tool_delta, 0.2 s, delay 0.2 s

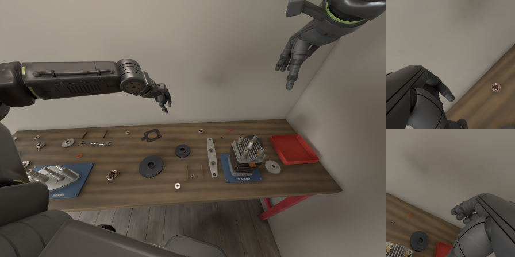R 217 142 312, 0 100 0, 23 0 97, 81, tips 13 -10 103, 18 89 104, 3 90 105, -11 90 102, -24 88 86. L -103 338 442, 21 98 -5, -20 -1 -98, 18, tips 13 -18 104, 13 -61 105, 5 -37 62, -8 -34 55, -18 -33 50. Base. Camera 1430, 0 72 69, 100 0 0

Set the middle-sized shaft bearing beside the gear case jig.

R500500500500500500500 L535437588502519497511t499507500i499492500m500500501r500500500l500500501 B500500500
